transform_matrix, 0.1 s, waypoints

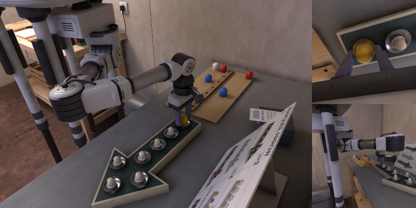R 582 -29 67, 0 0 -100, -29 -96 0, 47. Base. Camera 831 -655 597, -42 72 -56, 89 46 -7
matrix: 0.957 -0.291 0.000 0.582 -0.291 -0.957 0.002 -0.029 -0.001 -0.002 -1.000 0.067; gripper: 0.047
base: 0.000 0.000 0.000

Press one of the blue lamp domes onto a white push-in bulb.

matrix: 0.956 -0.292 0.001 0.581 -0.292 -0.956 0.004 -0.025 0.000 -0.004 -1.000 0.093
base: 0.001 0.000 0.001
